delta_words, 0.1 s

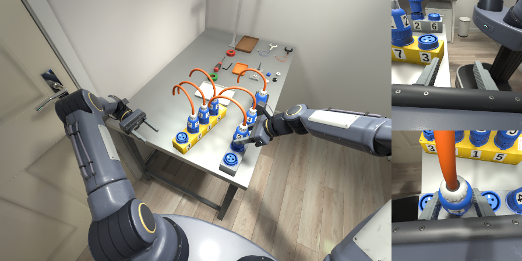R 173 563 418, -58 76 30, 45 0 89, 54. L -194 617 463, 79 24 -56, -58 0 -81, 60. Camera 697, 0 79 62, 100 0 0

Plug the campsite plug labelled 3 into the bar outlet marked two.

R down 2 tipaway 0 close 9 L right 0
